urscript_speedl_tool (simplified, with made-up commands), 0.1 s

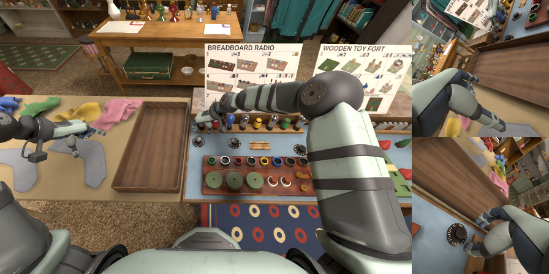R -9 534 428, 0 100 -1, -95 0 30, 42, tips 12 12 104, 20 67 105, 5 67 105, -9 34 55. L -369 422 281, 0 100 0, -52 0 -86, 61, tips 12 11 103, 13 -89 104, 5 -36 62, -9 -34 55. Base. Camera 1396, 1 81 59, 100 -1 0

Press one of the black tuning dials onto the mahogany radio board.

right: speedl(in_tool([-0.013, 0.052, 0.073, 0.01, -0.01, -0.07]), a=5)
right: rq_move(123)
right: set_thumb([0.000, 0.000, 0.000])
right: set_index([0.000, 0.000, 0.000])
right: set_middle([0.000, 0.000, 0.000])
right: set_ring([0.000, 0.000, 0.000])
left: speedl(in_tool([0.000, 0.000, 0.000, 0.00, 0.00, 0.00]), a=5)
left: rq_move(61)
left: set_thumb([0.000, 0.000, 0.000])
left: set_index([0.000, 0.000, 0.000])
left: set_middle([0.000, 0.000, 0.000])
left: set_ring([0.000, 0.000, 0.000])
set_base([0.000, 0.000, 0.00])
